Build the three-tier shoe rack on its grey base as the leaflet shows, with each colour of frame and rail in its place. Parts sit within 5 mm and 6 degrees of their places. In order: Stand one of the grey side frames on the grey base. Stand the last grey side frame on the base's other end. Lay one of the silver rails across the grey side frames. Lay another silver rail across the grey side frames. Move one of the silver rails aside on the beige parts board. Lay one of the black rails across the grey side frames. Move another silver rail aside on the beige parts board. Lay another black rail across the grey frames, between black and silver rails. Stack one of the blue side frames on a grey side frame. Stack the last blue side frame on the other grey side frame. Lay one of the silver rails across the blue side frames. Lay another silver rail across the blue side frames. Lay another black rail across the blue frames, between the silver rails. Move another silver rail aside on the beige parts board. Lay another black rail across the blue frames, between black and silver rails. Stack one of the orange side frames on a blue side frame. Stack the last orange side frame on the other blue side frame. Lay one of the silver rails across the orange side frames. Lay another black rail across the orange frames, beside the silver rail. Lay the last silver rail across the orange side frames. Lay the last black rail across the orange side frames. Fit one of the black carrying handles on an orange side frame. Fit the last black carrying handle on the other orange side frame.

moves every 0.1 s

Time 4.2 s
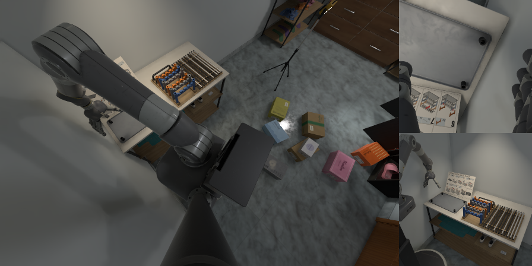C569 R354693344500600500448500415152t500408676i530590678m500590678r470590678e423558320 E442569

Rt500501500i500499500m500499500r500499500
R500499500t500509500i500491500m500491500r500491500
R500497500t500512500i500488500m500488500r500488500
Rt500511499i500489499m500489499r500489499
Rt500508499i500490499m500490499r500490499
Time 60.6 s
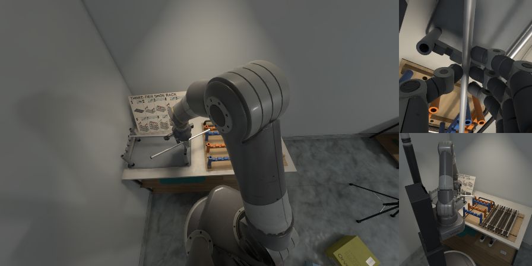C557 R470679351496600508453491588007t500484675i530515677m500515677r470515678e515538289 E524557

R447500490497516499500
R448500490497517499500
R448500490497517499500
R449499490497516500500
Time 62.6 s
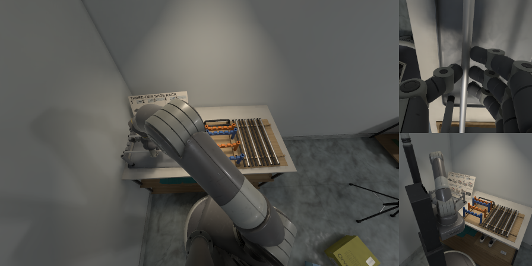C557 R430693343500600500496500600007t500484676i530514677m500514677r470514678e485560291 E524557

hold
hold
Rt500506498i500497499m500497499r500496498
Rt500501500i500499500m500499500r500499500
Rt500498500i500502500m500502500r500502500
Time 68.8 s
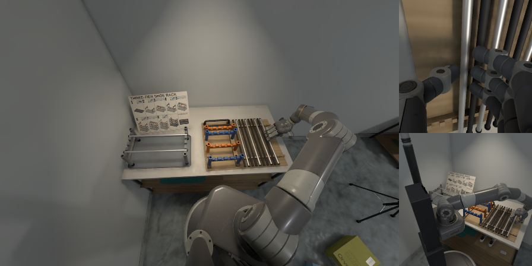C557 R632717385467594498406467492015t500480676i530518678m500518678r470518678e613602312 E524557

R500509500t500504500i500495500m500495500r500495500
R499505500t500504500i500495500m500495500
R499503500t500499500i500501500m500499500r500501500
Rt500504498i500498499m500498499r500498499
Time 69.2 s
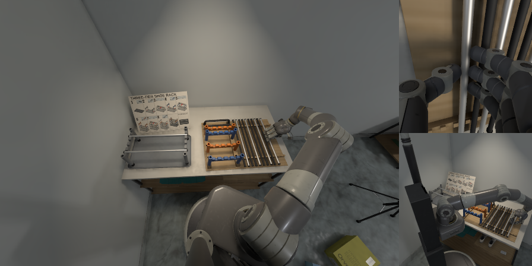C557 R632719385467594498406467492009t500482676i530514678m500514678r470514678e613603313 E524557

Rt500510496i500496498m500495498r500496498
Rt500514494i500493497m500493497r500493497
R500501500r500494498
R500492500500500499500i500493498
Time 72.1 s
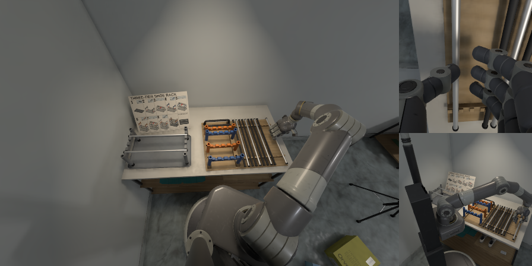C557 R641711385489599500401489492015t500480675i530518678m500518678r470518678e608589312 E524557

R466495498499500515500
R470497498499500514500
R477498498499500510500
R487499499499500506500
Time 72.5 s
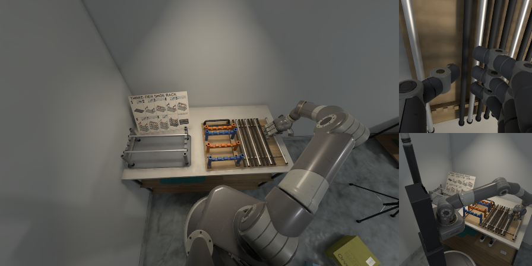C557 R627709384470595498405469492015t500480675i530518678m500518678r470518678e610590310 E524557

Rt500500501
hold
hold
R500507500
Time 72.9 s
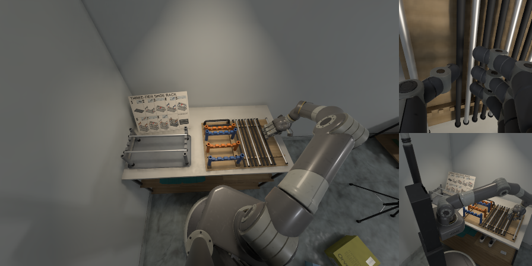C557 R626709384467594498406467493016t500480676i530518678m500518678r470518678e611591310 E524557

R499515500
R499518500
R500517500
R500515500
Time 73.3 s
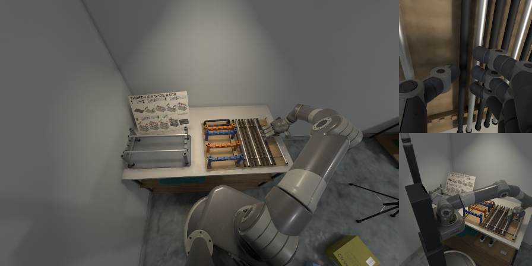C557 R625715384467594498406467493016t500480676i530518678m500518678r470518678e611596312 E524557

R500514500t500505500i500496500m500496500r500496500
R500509500t500506500i500495500m500495500
R499505499r500496500
Rt500501499i500500501m500500501r500501500
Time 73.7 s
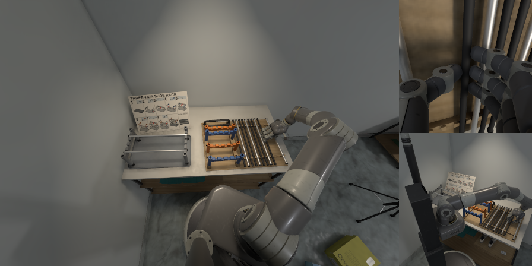C557 R626719384467594498406467493009t500483677i530515678m500515678r470516678e612599312 E524557

Rt500506497i500498499m500498499r500498499
Rt500511495i500495498m500495498r500495498
Rt500515494i500493497m500493497r500493498
R499500500
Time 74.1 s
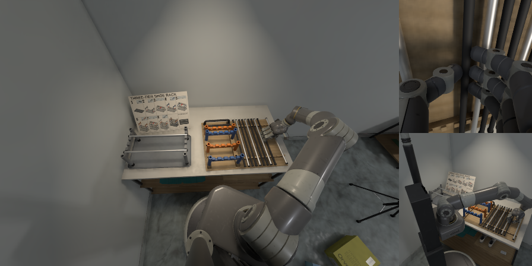C557 R626719384467594498406467493008t500484676i530515678m500515678r470515677e612599312 E524557

R499490500i500493497m500493497
R498477499
R495464499
R488458499
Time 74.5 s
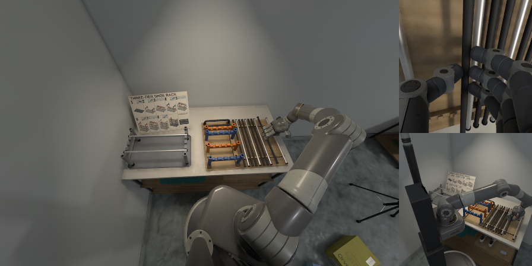C557 R624710384467595498406467493007t500484676i530515678m500515678r470515678e611591310 E524557

R475460498
R462465496
R454470495
R451474496e477464496
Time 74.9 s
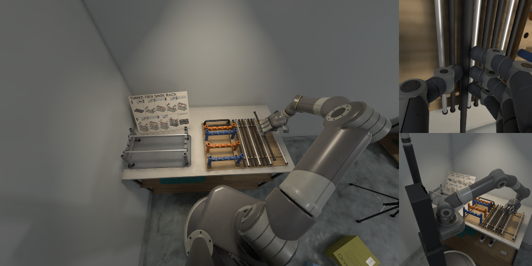C557 R609695382468595498406468493007t500484676i530514678m500515678r470515678e605574307 E524557

R450478496499501500500
R449480496
R448482495500502500500
R448484494500503500500
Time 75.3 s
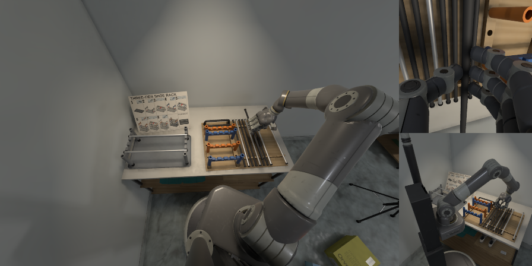C557 R587686380469595499405469495007t500484676i530515678m500515678r470515678e594560304 E524557

R447486495500505500500
R446488495500507499500
R446491494499509498500r500493497
R446492494499510498500
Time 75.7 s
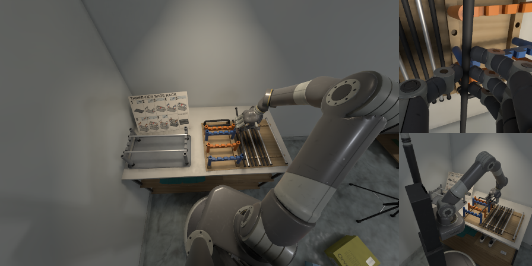C557 R563681378471596502405471505007t500484676i530515678m500515678r470515678e582550302 E524557

R446494495500512498500
R445495495500513498500
R444497494499514498500
R445498494499516497500
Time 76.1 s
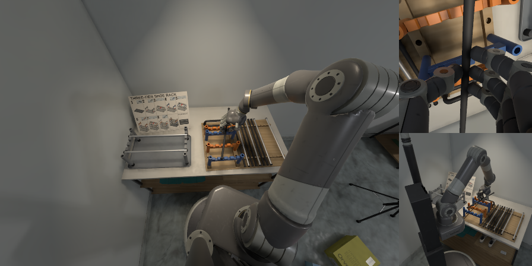C557 R539679375475597506406474524007t500484676i530515678m500515678r470515678e567543301 E524557

R446499495499517497500
R445500495499517497500
R445501494498517497500
R446500495498517497500
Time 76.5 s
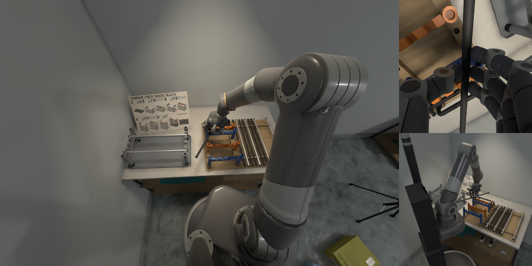C557 R518679373481598510414479546007t500484676i530515678m500515678r470515678e548540301 E524557

R447499495498517497500
R448500495498518497500
R447501495498518497500
R445500495498518497500
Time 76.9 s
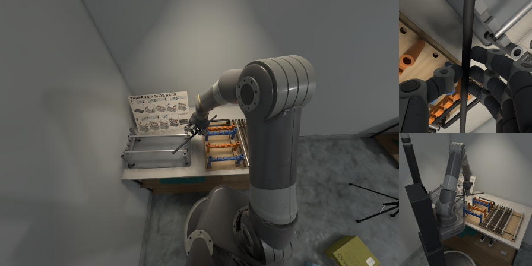C557 R492679371489599510430485570007t500484676i530515678m500515678r470515678e528541300 E524557

R445500495498518498500
R445499495497518498500
R445499495497518498500
R445500495497518498500
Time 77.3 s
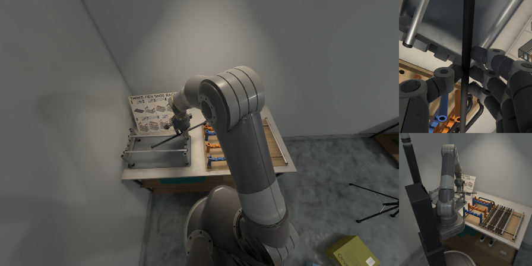C557 R467679368496600508452491587007t500484676i530515678m500515678r470515677e510547298 E524557

R445500494497518499500
R445499495497518499500
R446498496497518499500
R448499496497517500500
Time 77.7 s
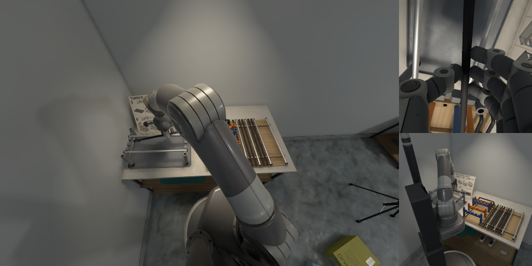C557 R443679366500600503479497598007t500484676i530515678m500515678r470515677e494557297 E524557

R457500496498514500500
R469499497498511501500
R483499498499506501500
hold
